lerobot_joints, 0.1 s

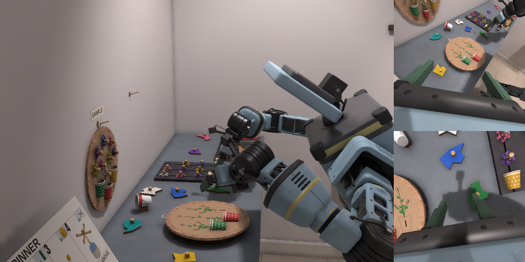R joints 118 46 -76 117 -112 92 67, 547 -193 895, 42 1 -91, 2 -100 0, 58. L joints 65 82 -3 113 124 -72 150, 465 341 1049, 40 -71 -58, -87 -50 1, 110. Torso joints 307. Base. Camera 352 1472 1506, 16 -95 -26, -99 -16 -1
{"right_j1.pos": 118.5, "right_j2.pos": 45.7, "right_j3.pos": -76.0, "right_j4.pos": 116.9, "right_j5.pos": -111.6, "right_j6.pos": 91.7, "right_j7.pos": 67.4, "right_grip.pos": 52, "left_j1.pos": 65.0, "left_j2.pos": 82.4, "left_j3.pos": -2.6, "left_j4.pos": 113.1, "left_j5.pos": 123.7, "left_j6.pos": -72.0, "left_j7.pos": 150.3, "left_grip.pos": 100, "t1.pos": 306.6, "forward.pos": 0.0, "left.pos": 0.0, "turn_left.pos": 0.0}

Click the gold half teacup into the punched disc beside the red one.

{"right_j1.pos": 118.3, "right_j2.pos": 53.1, "right_j3.pos": -75.7, "right_j4.pos": 116.1, "right_j5.pos": -110.0, "right_j6.pos": 88.5, "right_j7.pos": 60.1, "right_grip.pos": 52, "left_j1.pos": 65.0, "left_j2.pos": 82.4, "left_j3.pos": -2.6, "left_j4.pos": 113.1, "left_j5.pos": 123.7, "left_j6.pos": -72.0, "left_j7.pos": 150.3, "left_grip.pos": 100, "t1.pos": 306.7, "forward.pos": 0.0, "left.pos": 0.2, "turn_left.pos": 0.0}
